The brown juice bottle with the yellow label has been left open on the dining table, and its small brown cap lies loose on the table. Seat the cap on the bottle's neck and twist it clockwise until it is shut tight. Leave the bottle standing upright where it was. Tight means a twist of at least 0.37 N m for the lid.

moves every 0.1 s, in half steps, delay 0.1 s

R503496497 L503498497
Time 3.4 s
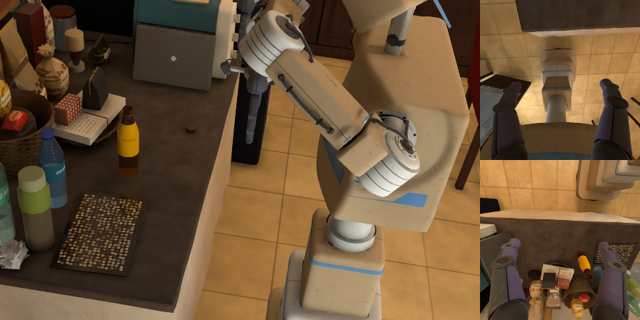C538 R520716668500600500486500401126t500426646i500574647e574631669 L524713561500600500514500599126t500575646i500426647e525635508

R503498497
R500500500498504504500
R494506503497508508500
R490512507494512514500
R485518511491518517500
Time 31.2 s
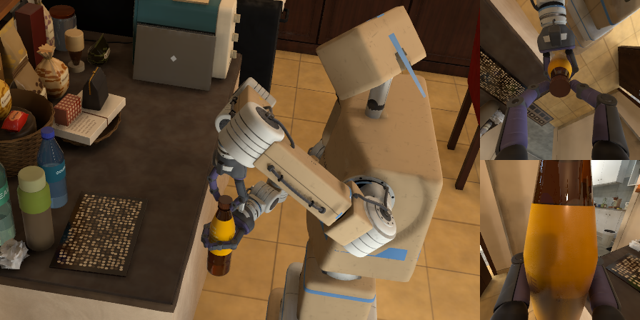C538 R504784527440500420420500560000t500493643i500505643e589783621 L512756537500600500575500433029t500523646i500477647e518669485

Lt500481491i500529486
L504500499t500476489i500534482
L503502500501504501500i500533483
L503500500500530500500t500476490i500534483
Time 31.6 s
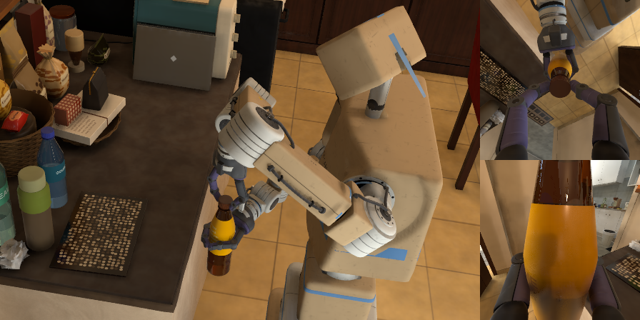C538 R504784527440500420420500560000t500493643i500505643e589783620 L512756537500600500575500433026t500522645i500479646e518669485

L501498499500560500500e510488505
L501498499500586500500
L503498500499602501500
L503498500500610500500
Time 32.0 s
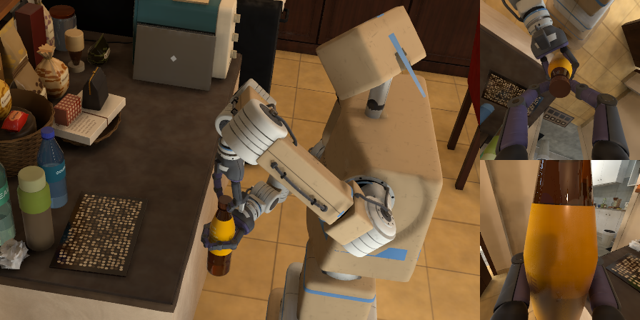C538 R504784527440500420420500560000t500493643i500505643e589783620 L512756537500600500543500410026t500521645i500479646e520667485

Rt500520488 L501498499500612500500e514484503
L501498499500610500500
L503498500500612500500
L503498500500610500500
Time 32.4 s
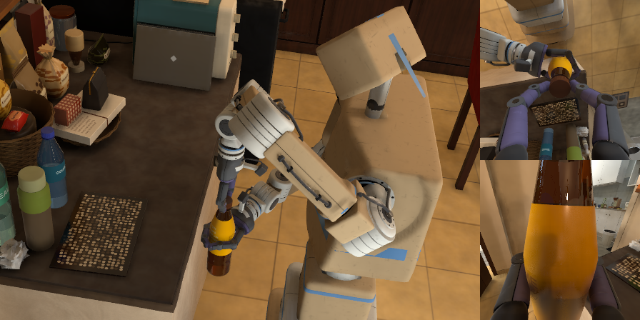C538 R504784527440500420420500560000t500493642i500505643e589783620 L512757537500600500462500407026t500521645i500479646e523664486

L501498499500608500500e517484506
L503498500500610500500
L503496500501612501500
L503496500500608500500
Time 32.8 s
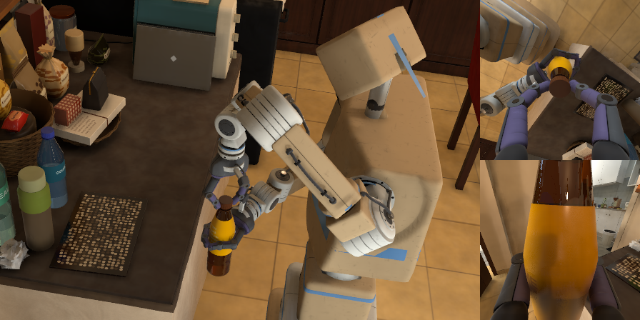C538 R504784527440500420420500560000t500493642i500505643e589783621 L512757537500600500406500466026t500521645i500479646e526660488

L501498499500610500500e517486509
L501498499500612500500
L504496499500612500500
L503496500500610500500
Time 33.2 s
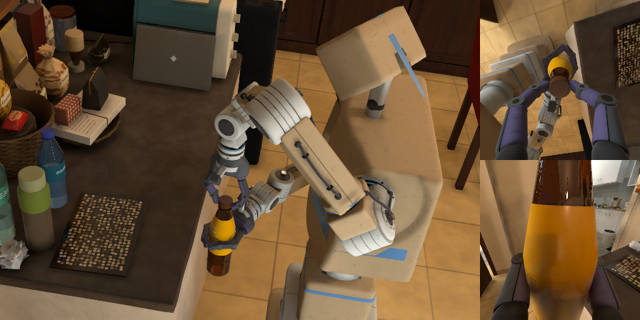C538 R504784527440500420420500560000t500493642i500505643e589783620 L512757537500600500411500546026t500521645i500479646e529658489

L501498499500610500500e518488511
L501496499500610500500
L504496499500610500500e504496502
L501496499501610501500
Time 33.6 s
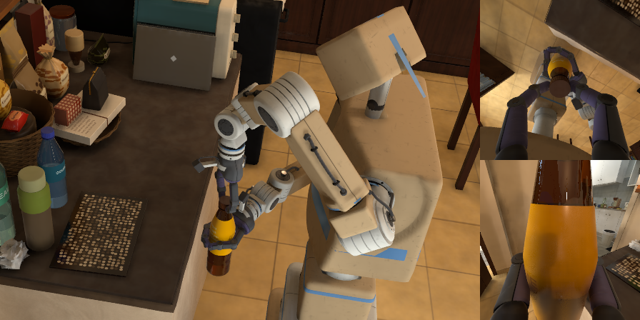C538 R504784527440500420420500560000t500493642i500505643e589783620 L512757537500600500474500596026t500522645i500479646e533655491

L501498499500610500500e496502498
L501496499500602500500
L503496500500596500500e494504497
L504496499500584500500
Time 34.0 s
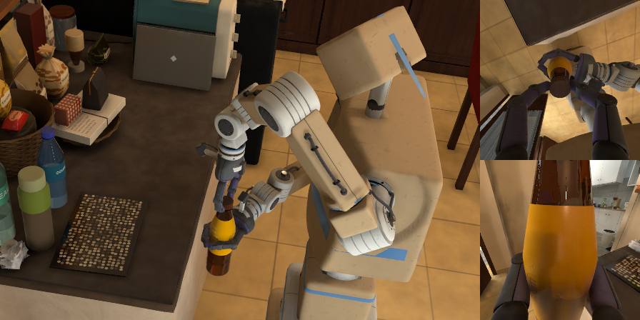C538 R504784527440500420420499560000t500493642i500505643e589783620 L512757537500600500559500581026t500522645i500479646e533655491

L503496497500570500500
R503498500 L503496500500558500500
Rt500520487i500483493 L503496500500544500500e492506497
L503496500500526500500
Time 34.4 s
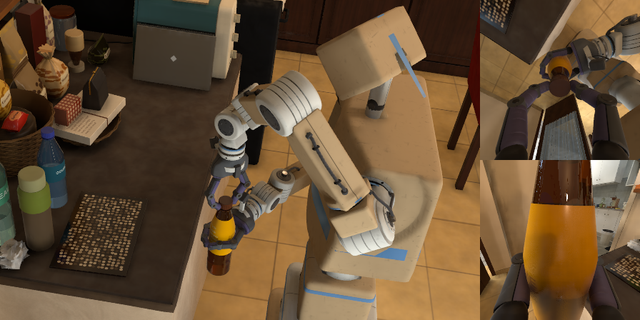C538 R504784527439500421421500561000t500493642i500505643e589784620 L512757537500600500588500548026t500521645i500479646e534655491

hold
hold
hold
hold
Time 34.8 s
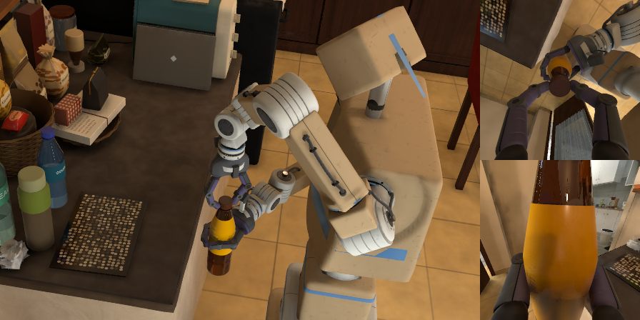C538 R504784527439500421421500561000t500493642i500505643e590784620 L512757537500600500592500540026t500522645i500479646e532656491

hold
hold
L501494499
hold
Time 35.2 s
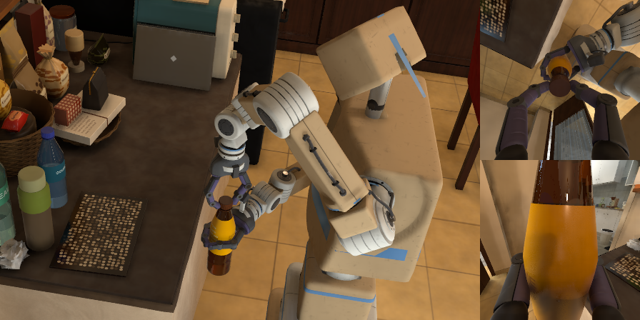C538 R504784527439500421421500561000t500493642i500505643e590784620 L512757537500600500592500540026t500522645i500479646e532656491

hold
L503496500
Lt500482493i500527489
Lt500494498i500510497
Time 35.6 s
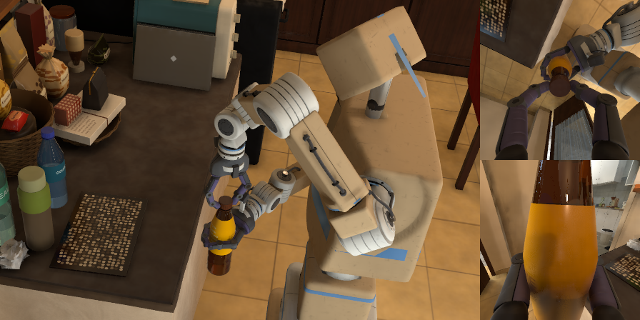C538 R504784527439501421421500561000t500493642i500505643e590784620 L512757537500600500592500540026t500522645i500479646e532656491

Lt500501500i500499500
Lt500503500i500497500
L501496499501504501500t500504500i500496500
Lt500516500i500485500
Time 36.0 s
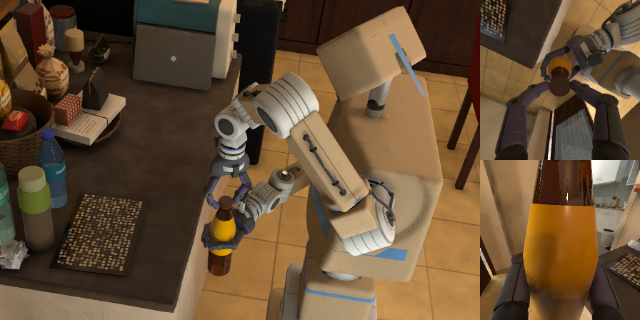C538 R505784527440500420420500560000t500493642i500505643e589783620 L512756537500600500592500538032t500525646i500476647e532655491

R501494499500498500500
Lt500510500i500489500
R500496500 Li500496500
hold
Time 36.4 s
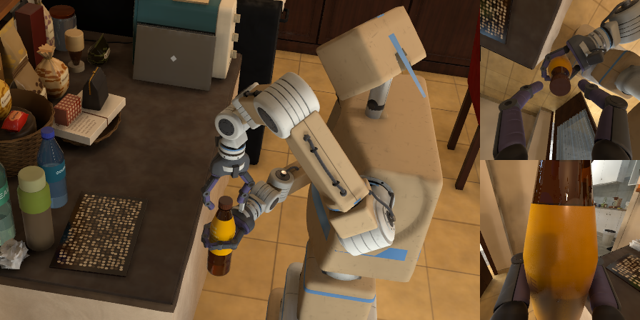C538 R504784527440500420420500560000t500493642i500505643e589783621 L512756537500600500593500538059t500539646i500463647e532655490

L503494500
L503482500
L503466500
L503452497
